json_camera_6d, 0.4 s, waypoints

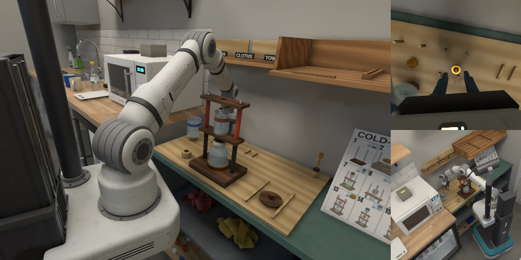R 158 17 1102, -4 92 39, 86 23 -46, 38. Base. Camera 520, 4 -92 -40
{"arm": {"position": [0.158, 0.017, 1.102], "rotation": [0.517, -0.320, 0.794, 0.855, 0.233, -0.463], "gripper": 0.038}, "base": [0.000, 0.000, 0.000]}

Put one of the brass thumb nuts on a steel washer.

{"arm": {"position": [0.156, 0.058, 1.119], "rotation": [0.517, -0.321, 0.794, 0.855, 0.231, -0.464], "gripper": 0.038}, "base": [0.000, 0.000, 0.001]}
